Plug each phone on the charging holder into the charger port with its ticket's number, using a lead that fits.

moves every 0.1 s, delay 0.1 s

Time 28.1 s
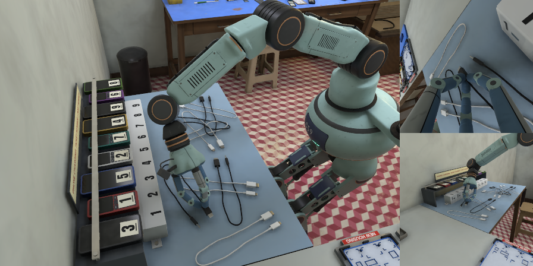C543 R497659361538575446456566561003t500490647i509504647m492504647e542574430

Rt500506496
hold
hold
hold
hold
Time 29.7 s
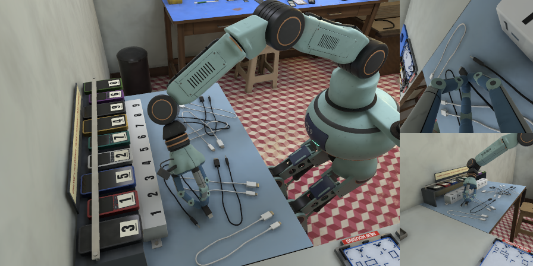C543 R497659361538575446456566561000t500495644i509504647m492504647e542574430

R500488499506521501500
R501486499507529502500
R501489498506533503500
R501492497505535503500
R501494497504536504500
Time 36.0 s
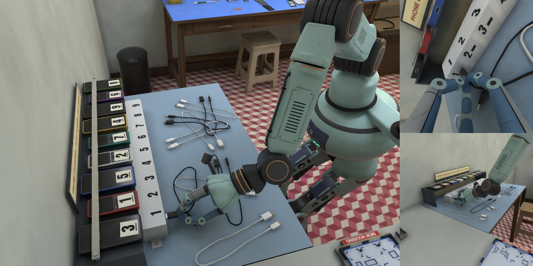C543 R484659351414546478545589513000t500497643i509505648m492505647e566561410

R492499498
hold
R493498499
Rt500515489i464478465
hold
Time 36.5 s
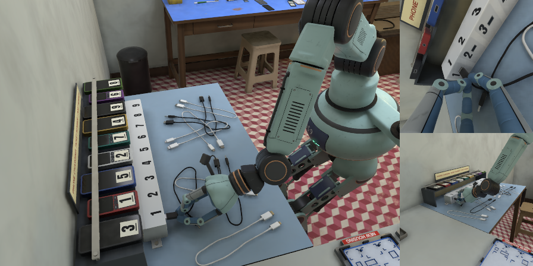C543 R484660351414547478545588513000t500502640i509507648m492506648e565562410

hold
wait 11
R495497500t500517487i461476460m538476460
R497496500t500519485i459475456m540475456
R498496501t500519484i459475455m540475455
R498496501m541475454
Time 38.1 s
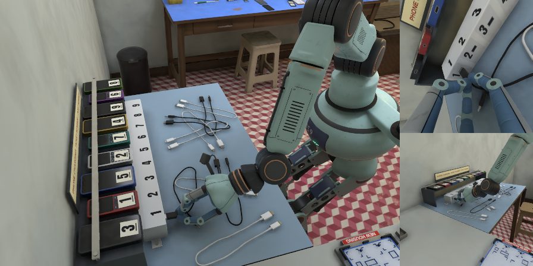C543 R484659351414547478545588513000t500503639i509506648m492506648e565561410

R496497499
R493498497t500515488i460481458
R491499498t500507495i470490470m536480460
R495500499t500496508i481499488m524484472
R498500500t500494512i478498486m526483470
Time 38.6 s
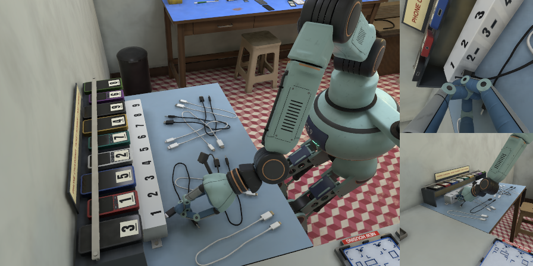C543 R482658351414546478544589513016t500524621i492485630m507498638e565561410

Rt500473525i509516514m491502506
Rt500472524i510517514m490503507
hold
hold
hold
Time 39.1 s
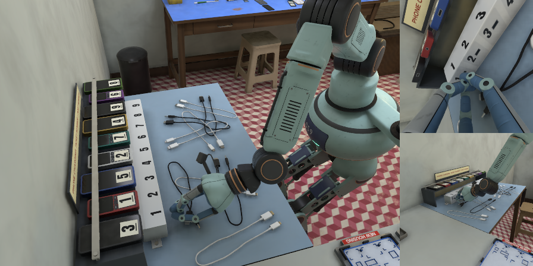C543 R481658351414546478544589513001t500510638i506494646m493500648e565562410

Rt500487508
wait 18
Rt500489506i497503499m503502498
R504498501t500486507i499507500m500504499
R508496502t500475508i510513501m489510500
R511492503t500465508i520519500m480519500
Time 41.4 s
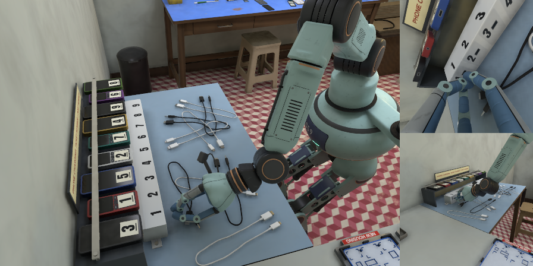C543 R482658351414546478544589513001t500507640i509497647m491497647e565561410

R512489503t500462506i520519499m480519499
R515485504t500478500
R517483505
R516482505
R513483503t500498500m499501500
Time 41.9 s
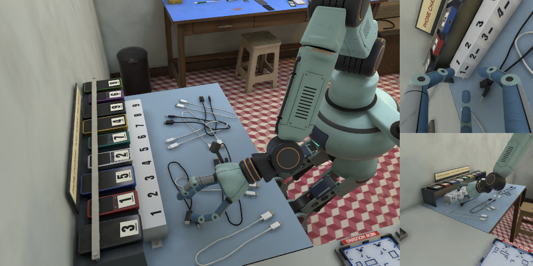C543 R490650354414546478544589513054t500466646i530517647m469517646e570554413

R510486502t500498500
R508489503
R505493502
hold
hold
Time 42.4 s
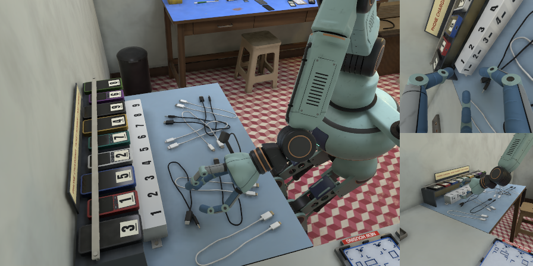C543 R495644355414546478544589513056t500464646i531518647m469518646e574548417

hold
R497498500499491494500
R495496501499482488500
R494495504503476483500
R494496504506473482500
R495498503506478486500
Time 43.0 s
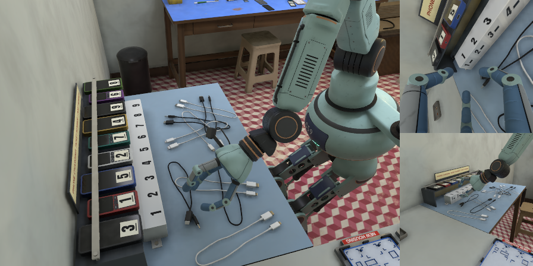C543 R493643355428558462553581525056t500464646i531518647m469518646e573542426

R497499502505484490500
R497500502505488492500
R497500503505489493500
R497500501504489494500
R497500499506484492500
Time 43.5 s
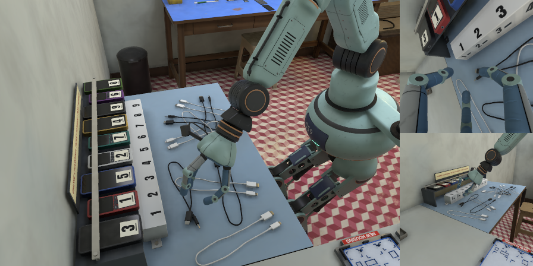C543 R492644356454574452555567550056t500464646i531518647m469518646e569541432

R495503499510476489500
R493507500516472488500
R493510500521473489500
R495514500525476491500
R496519500528479493500
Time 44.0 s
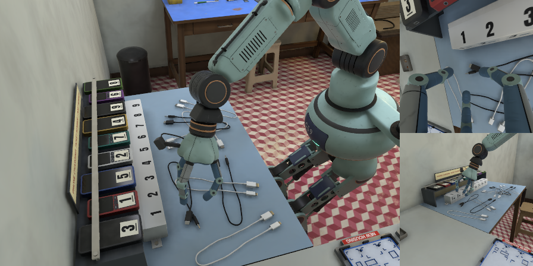C543 R490646357488591460537541583056t500464646i531518647m469518646e560551429

R497525499529484495500
R497529498526489497500
R498523499518494498500
R500511500508497500500
hold
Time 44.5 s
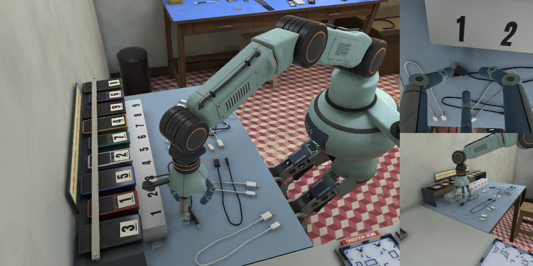C543 R489659358501600504515496599056t500464646i531518647m469518646e551579412

R500499500500500500500
hold
hold
hold
hold
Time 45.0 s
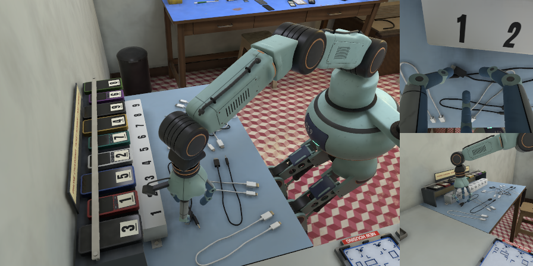C543 R489660358501600506514494599056t500464646i531518647m469518646e551580411

hold
R501499500
hold
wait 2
Rt500498500i494497500m505497501
Ri495498502m505498502
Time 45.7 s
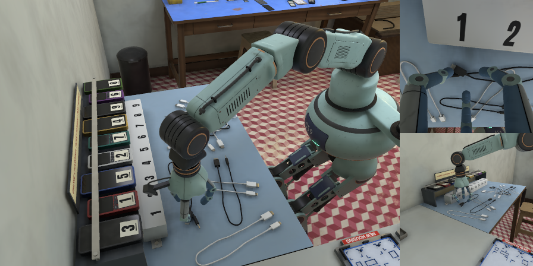C543 R489659358501600506514494599056t500464646i531518647m469518646e552580411

Ri495498501m505498501
Ri495497501m505498501
Ri495497501m505497501
Ri495497501m505497501
Ri494496500m506496500
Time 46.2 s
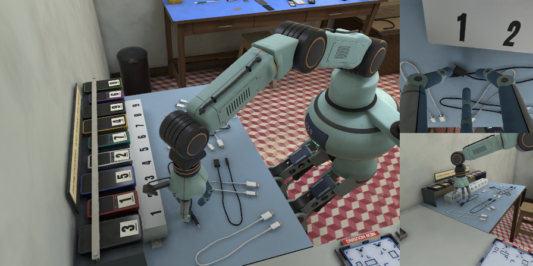C543 R489659358501600506514494599047t500462646i524514648m475515648e552580411

Ri493496499m507496499
Ri492495498m507495498
Ri493496498m507496498
Rm506497499
hold
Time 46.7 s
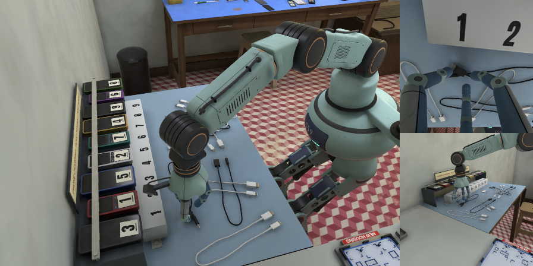C543 R489659358501600506514494599032t500462646i514508647m485509647e552580411

R500501500m502499500
R500504500
R500508500500501501500
R500509500
R501507500
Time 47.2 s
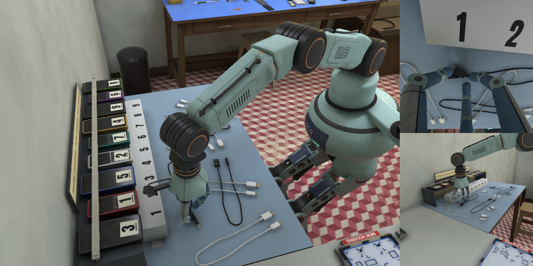C543 R489661358501600506514494599028t500462646i512507647m488507647e552580411

R500506499
R500505499
hold
R500501500
Rt500501501
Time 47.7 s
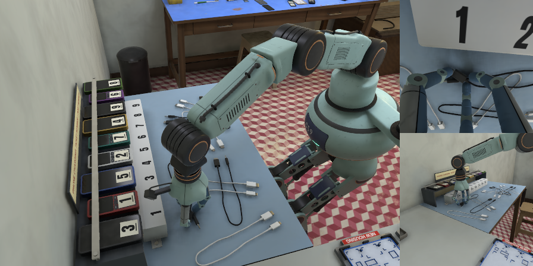C543 R489664358500600506515494599028t500462646i512507647m488507647e551581411

hold
Ri494497499m506496499
hold
Ri494497499
Rt500500499i494497498m505497498
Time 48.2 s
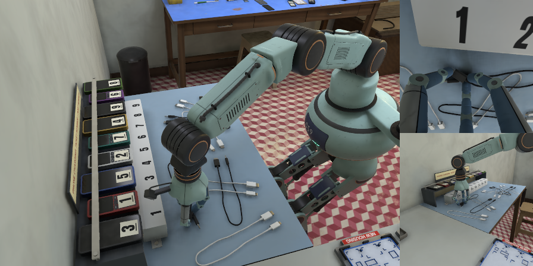C543 R489664358500600506515494599023t500463647i509505647m491505647e551581411

Ri493496498m508495496
Rt500501498i492495496m510495494
Ri491496496m511496494
Ri489497494m512497494
Rt500503500i488498494m513499494
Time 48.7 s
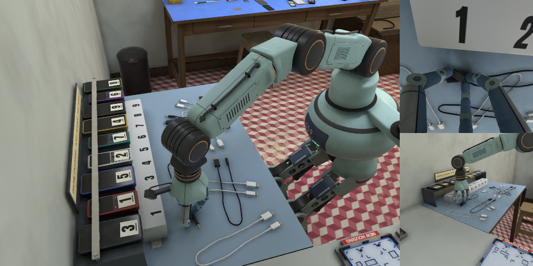C543 R489664358500600506515494599020t500462645i508502647m492502646e551581411

hold
hold
Rt500500501i505503500m495503500
Rt500500502
hold
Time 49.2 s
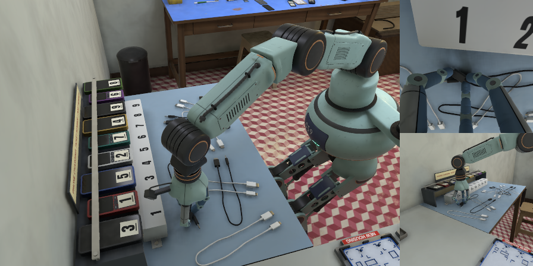C543 R489664358500600506515494599022t500463646i509504646m491504646e551581411

Ri505502500m495502500
Ri502501500m498501500
Rt500500499i500500501m499500500
Rt500499499i499500500m501500500
Rt500499498
hold
Rt500499499
